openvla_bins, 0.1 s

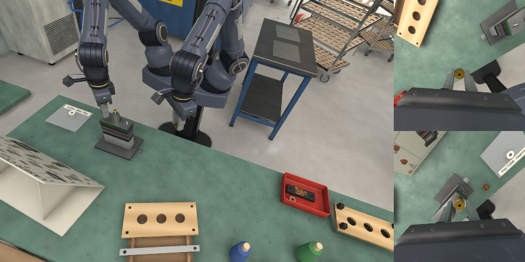R -343 -75 826, -15 67 73, -48 -69 54, 32. L -64 -24 759, -16 67 73, -53 -68 51, 22. Base. Camera 1576, 16 -67 -73

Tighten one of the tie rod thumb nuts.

128 128 128 129 128 128 6 128 128 128 128 128 128 0 128 128 128
